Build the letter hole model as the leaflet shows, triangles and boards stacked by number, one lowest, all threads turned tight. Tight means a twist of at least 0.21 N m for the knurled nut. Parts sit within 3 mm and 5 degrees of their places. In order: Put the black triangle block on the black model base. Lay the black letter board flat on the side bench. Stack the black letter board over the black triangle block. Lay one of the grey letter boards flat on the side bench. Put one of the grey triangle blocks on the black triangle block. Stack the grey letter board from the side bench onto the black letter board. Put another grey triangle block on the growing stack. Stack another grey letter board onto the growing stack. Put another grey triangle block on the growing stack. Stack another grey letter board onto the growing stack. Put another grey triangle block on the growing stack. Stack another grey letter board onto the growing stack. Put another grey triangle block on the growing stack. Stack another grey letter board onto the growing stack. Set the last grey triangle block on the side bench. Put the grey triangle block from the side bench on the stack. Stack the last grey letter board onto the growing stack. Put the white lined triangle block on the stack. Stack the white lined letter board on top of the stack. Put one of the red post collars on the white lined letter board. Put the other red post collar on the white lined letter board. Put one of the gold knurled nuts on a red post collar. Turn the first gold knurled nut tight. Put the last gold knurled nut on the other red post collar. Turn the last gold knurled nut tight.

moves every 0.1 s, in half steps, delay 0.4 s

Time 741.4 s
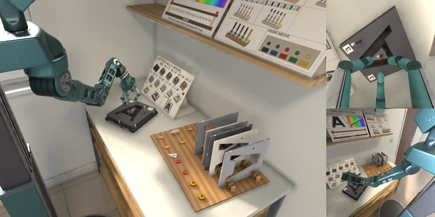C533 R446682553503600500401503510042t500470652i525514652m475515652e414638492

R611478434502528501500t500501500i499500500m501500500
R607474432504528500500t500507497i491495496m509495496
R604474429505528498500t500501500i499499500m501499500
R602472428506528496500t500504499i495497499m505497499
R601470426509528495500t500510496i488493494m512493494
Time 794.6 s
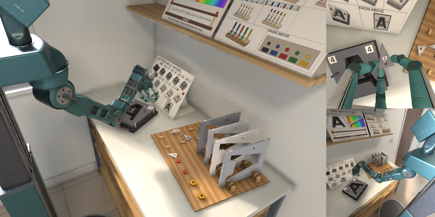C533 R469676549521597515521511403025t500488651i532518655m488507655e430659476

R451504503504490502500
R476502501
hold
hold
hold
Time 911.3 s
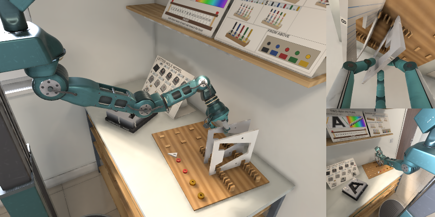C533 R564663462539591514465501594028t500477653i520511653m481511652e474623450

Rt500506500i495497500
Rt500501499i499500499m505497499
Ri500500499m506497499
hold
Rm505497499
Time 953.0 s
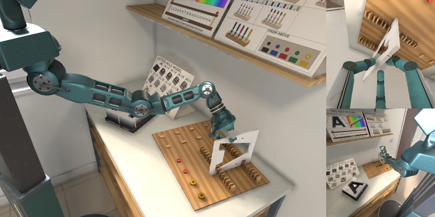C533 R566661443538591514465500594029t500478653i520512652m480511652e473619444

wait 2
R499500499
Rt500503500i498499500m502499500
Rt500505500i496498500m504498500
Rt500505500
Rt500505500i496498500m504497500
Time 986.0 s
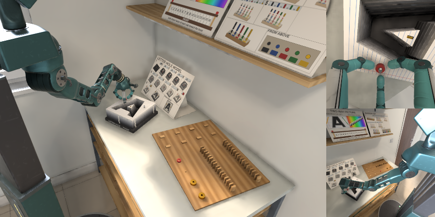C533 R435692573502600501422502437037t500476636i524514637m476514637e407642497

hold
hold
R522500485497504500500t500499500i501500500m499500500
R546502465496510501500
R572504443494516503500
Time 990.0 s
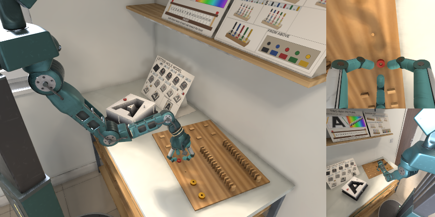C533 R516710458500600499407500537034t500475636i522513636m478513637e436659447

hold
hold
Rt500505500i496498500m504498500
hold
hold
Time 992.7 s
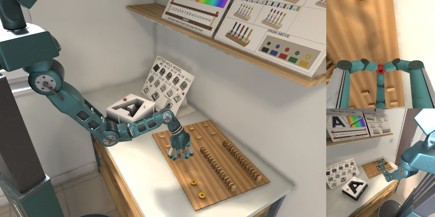C533 R516704458500600500407501537017t500483635i514508635m486508635e437659447

R494496528500494503500
R486490558498488504500
R473484591497482506500
R464480614498476507500
R458476625498474507500
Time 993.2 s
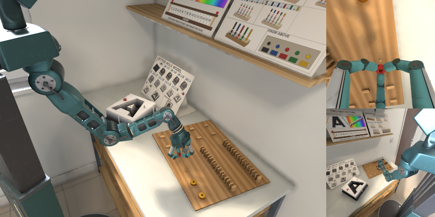C533 R515703459499600500407500536017t500483635i514508635m486508635e437658447

R454474623498474507500
R451474620500474506500
R447470619500474503500
R444468616501474501500
R441466616501476501500
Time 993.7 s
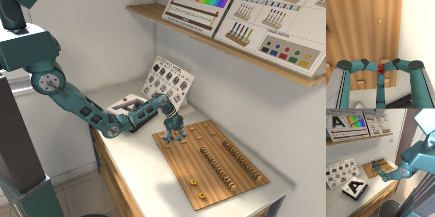C533 R505698488494600496401495515017t500483635i514508635m486508635e436656460

R439466613503476500500
R436464610504476499500
R433460607504476496500
R433458604504476496500
R439462590506478497500
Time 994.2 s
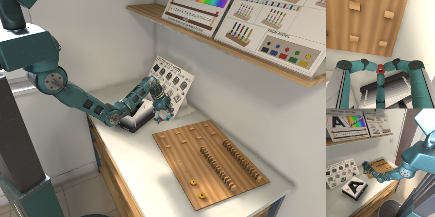C533 R491690517494600495400494494017t500483635i514508635m486508635e433652472

R447468575507482496500
R457476554506486497500
R471482536503492497500
R485490519501496499500
hold
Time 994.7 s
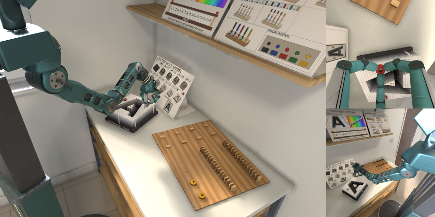C533 R472679545499600499404499471017t500483635i514508635m486508635e425645487

hold
hold
hold
R499518499501500501500
R499538499
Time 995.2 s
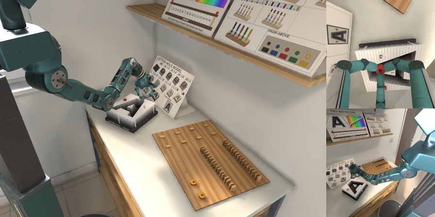C533 R468677550500600500406500467017t500483635i514508635m486508635e423644490

R499546499501500501500
R500544500501500501500
R500536500
R500528500
R499520499
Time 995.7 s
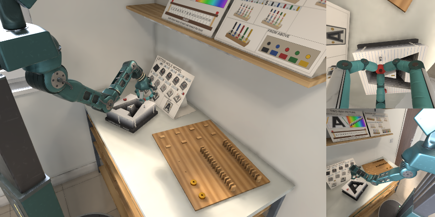C533 R468683550499600501406499467017t500483635i514508635m486508635e423646488

R500514500
R500512500
R500510500
R500506500
hold
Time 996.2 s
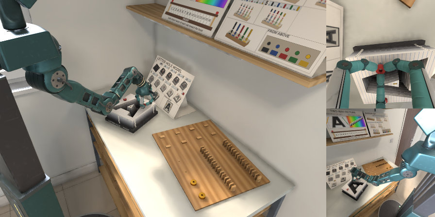C533 R468690550499600501406499467017t500483635i514508635m486508635e422647487

Rt500504498i493495495m506495496
hold
hold
R500504500
R500508500
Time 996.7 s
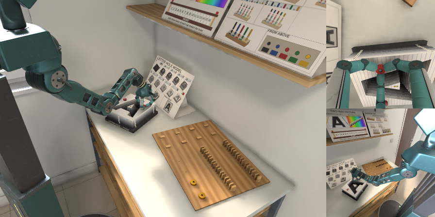C533 R468692550499600501406499467017t500483635i514508635m486508635e422647487

R500512500
R500510500
R501506499
hold
hold
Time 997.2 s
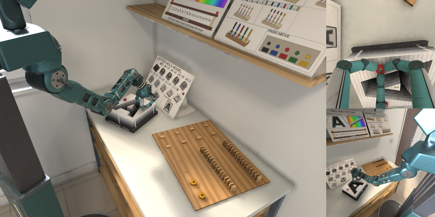C533 R468693550499600501406499467017t500483635i514508635m486508635e422648486

R500502500
Rt500503499i495496497m505496497
Rt500501500i498499499m502499499
Rt500499500i501500500m499500500
Rt500498500i501501500
Rt500498500i502501500m499501500
Rt500497500i502501500m498501500
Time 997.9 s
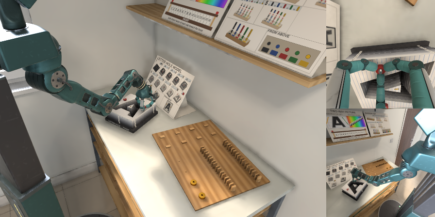C533 R468694550499600501406499467017t500483635i514508635m486508635e422648486

Rt500496500i504502500m496502500
R500502500t500495501m496502500
Rt500496501i504502501m496502500
hold
Rm499500500
Ri502501501m501500500
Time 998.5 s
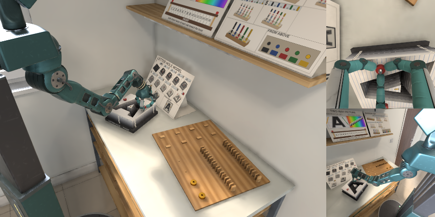C533 R468694550499600501406499467024t500479635i517510635m483510635e422648486

R500500500
R500492500
R500482500
R501468501t500501500i500500501
R500458500t500501501m499500501
R500454500
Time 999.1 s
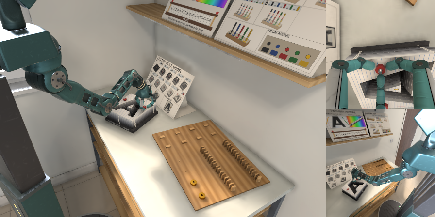C533 R468694550499600501406499467030t500477635i520511635m480511635e422648486

R500458500t500500501
R500474500
hold
hold
hold
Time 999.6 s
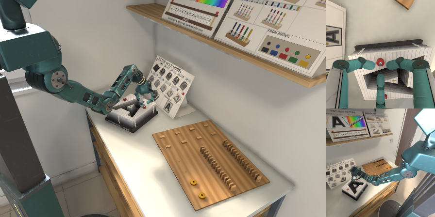C533 R468684550499600501406499467030t500477636i521512636m480511636e423646488

Rt500497502i502501502m497502503
Rt500485511i513507511m486508512
Rt500466517i532518518m468519518
Rt500451513i545526513m455526513
Rt500459505i539523504m461522504
Rt500472498
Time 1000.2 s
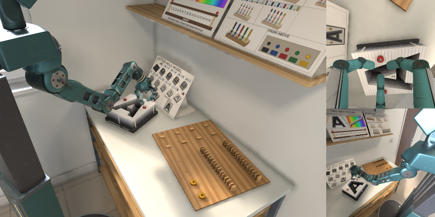C533 R468682550499600501406499467031t500476637i521512637m480512637e423646488

Rt500488498
hold
hold
hold
R520494486500506500500t500510500i495497500m505497500
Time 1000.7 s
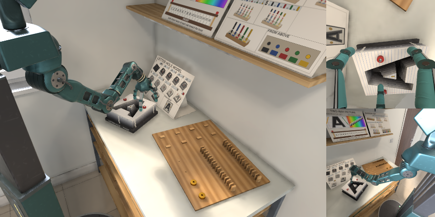C533 R468682550499600501406499467148t500418653i571541653m429541653e423646488

R542488472499512501500t500513500i490494500m510494500
R564488448498518504500t500511500i490494500m510494500
R579494426497522506500t500507500i490494500m509495500
R580504410493524507500t500505500i490494500m509495500
R575512405491526508500t500504500i490494500m510494500
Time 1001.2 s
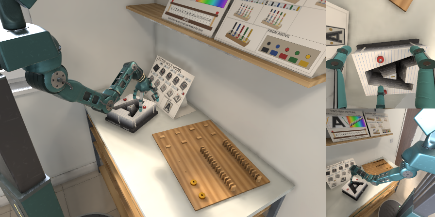C533 R469682549499600501405499468148t500418653i571541652m429541653e424645488

R568518400491524508500t500505500i490494500m509495500
R564520399490524507500t500507500i490494500m509495500
R561522396490522507500t500508500i490494500m510494500
R558520393491522505500t500508500i490494500m510494500
R556520390493522504500t500508500i490494500m510494500
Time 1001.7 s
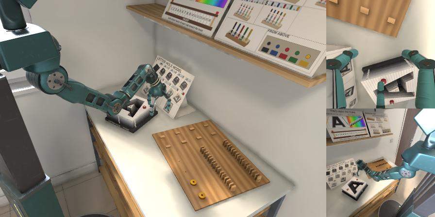C533 R489681529493600497401493489113t500433653i554531653m445532653e435644482

R553520390494522503500t500509500i490494500m510494500
R551518388494520503500t500508500i489494500m511494500
R549516388493520501500t500510500i489494500m511494500
R547514387494522500500t500512500i491495500m510494500
R546514385496522498500t500512500i495497500m505497500
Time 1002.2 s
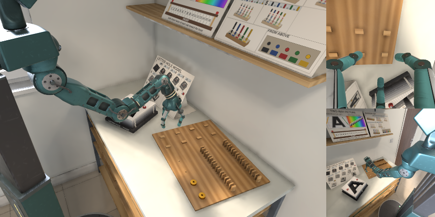C533 R507687498485599492402486513080t500446653i538522653m460523653e446645468

R543510385497520497500t500513500i497498500m504498500
R539508384499518496500t500504499i495497498m505497498
R537508382500520494500t500513495i482490492m519489492
R535508382502520493500t500505500i501500500m501500500
R532506382502520490500t500508499i494496498m507496498
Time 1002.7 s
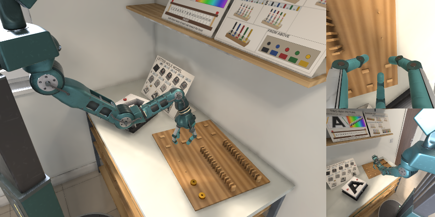C533 R520692467482598491406486533049t500462653i526515653m473515653e453644455

R530504381500520489500t500499503i509505504m491505504
R528502378502520487500t500498501
R523502379503520486500m493504502
R517500393503518489500
R514498410503516489500
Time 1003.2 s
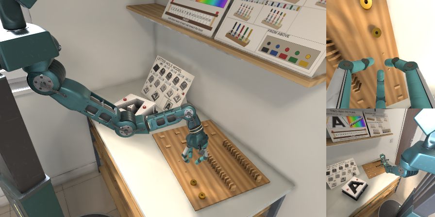C533 R530694436487599495413491549027t500474651i517510650m483510650e457643439

R510496432502512490500
R506498453499508493500
R502498476499504496500
hold
hold
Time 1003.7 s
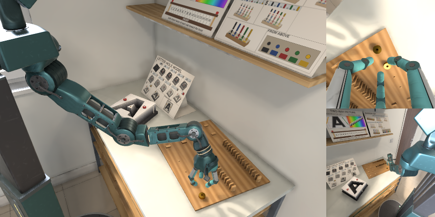C533 R536694409496600500422497562040t500472652i524514653m476514652e459641428

hold
hold
R500518506
R501536510
R500542514
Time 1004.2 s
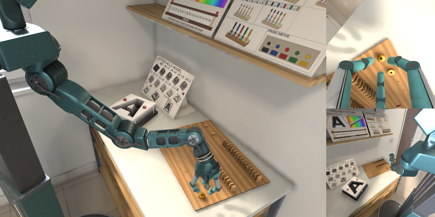C533 R537694403500600500424500565040t500472652i524514653m476514652e458641425

R500540511
R498538507
R500534503
R500524500
R501516499
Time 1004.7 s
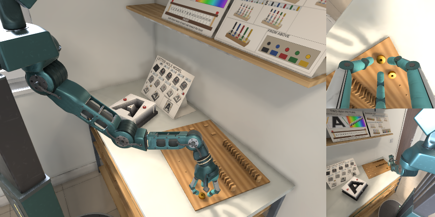C533 R537701405500600500424500565040t500472652i524514653m476514652e458642426

R501512499
R500510500
hold
hold
hold
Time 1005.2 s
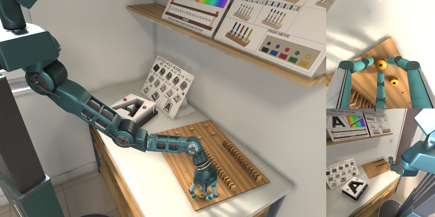C533 R537708405500600500424500565040t500472652i524514653m476514652e459641426

hold
Ri501501500
R497504500
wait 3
Rt500505500i496498500m504498500
hold
Rt500505500
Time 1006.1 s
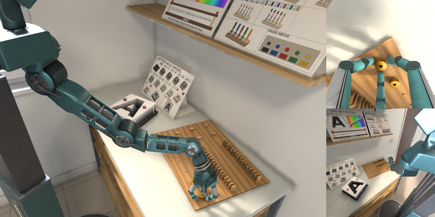C533 R537709406500600500424500565040t500472652i524514652m476514652e459641426

Rt500505500i496498500m504497500
Rt500505500i496498500m504497500
Rt500505500i496498500
Rt500499500i501500500m505497500
Rm505497500
R500504500m505497500
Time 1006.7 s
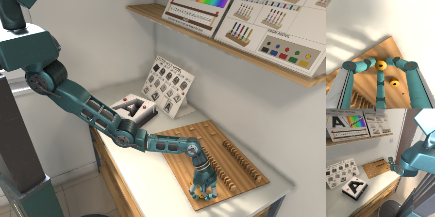C533 R537709406500600500424500565030t500478652i520512652m478513653e459641426

Rm505497500
Rm505497500
Rm506497500
Rm506496499
Rm507496499
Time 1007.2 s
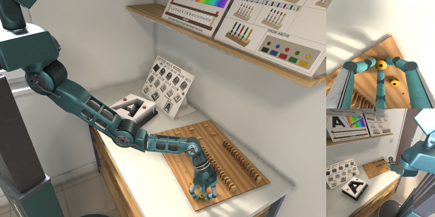C533 R537709406500600500424500565028t500478653i521512653m483510653e459641426

Rm507496499
Rt500504499i495497498m506497497
Rt500510496i487493494m512493492
Rt500516493i480489490m519489487
Rt500517492i479488489m520489487
